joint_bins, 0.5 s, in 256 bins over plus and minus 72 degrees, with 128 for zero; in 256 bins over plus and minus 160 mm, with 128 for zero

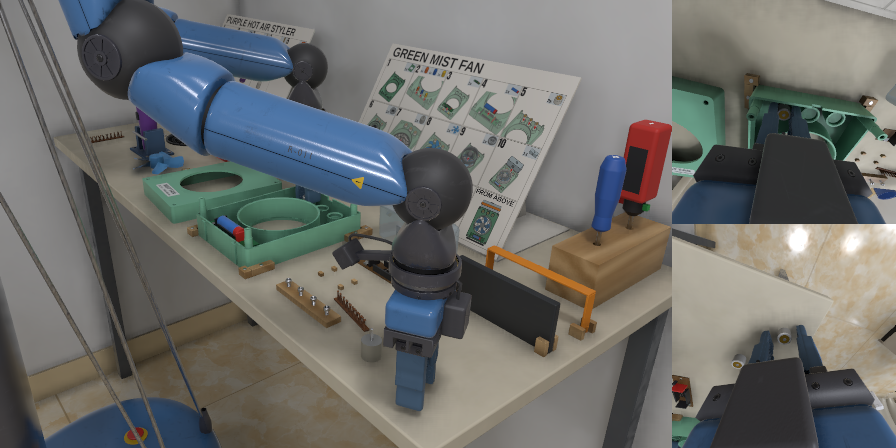R joints 41 8 69 0 -77 5, 369 -468 21, 0 0 -100, -72 -69 0, 36. L joints -26 9 70 0 -80 41, 439 37 41, 0 0 -100, 25 -97 0, 19. Torso joints 805. Base. Camera 85 -911 451, 36 83 -42, 92 -40 0

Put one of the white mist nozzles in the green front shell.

128 128 128 128 129 127 26 128 128 128 128 128 128 91 128 128 128 128
